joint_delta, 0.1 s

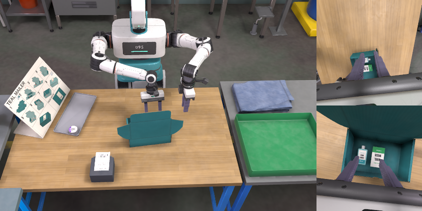R joints 104 1 -103 84 -94 74 -102, 511 74 119, 34 4 -94, 11 -99 -1, 64. L joints 119 26 -109 56 -65 100 -56, 572 238 273, 0 0 -100, 99 10 0, 29. Torso joints 316. Base. Camera 1663 7 1491, -67 5 -74, 5 100 2

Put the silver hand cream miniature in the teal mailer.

R503591503534523508435514 L501501500502500500501500 B500500500
